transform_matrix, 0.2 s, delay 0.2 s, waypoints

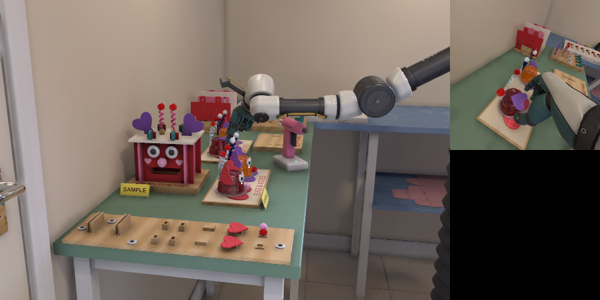R 657 -492 73, 40 -14 -91, -17 -98 7, 39, tips 15 10 125, 15 84 125, 7 44 74, -10 41 66, -21 39 59. Base. Camera 864 974 434, -13 -96 -27, -99 13 0
matrix: 0.902 -0.172 0.397 0.657 -0.128 -0.982 -0.136 -0.492 0.413 0.072 -0.908 0.073; gripper: 0.039; thumb: 0.015 0.010 0.125; index: 0.015 0.084 0.125; middle: 0.007 0.044 0.074; ring: -0.010 0.041 0.066; little: -0.021 0.039 0.059
base: 0.000 0.000 0.000

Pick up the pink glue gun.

matrix: 0.901 -0.173 0.397 0.646 -0.128 -0.982 -0.136 -0.488 0.414 0.072 -0.908 0.106; thumb: 0.015 0.009 0.125
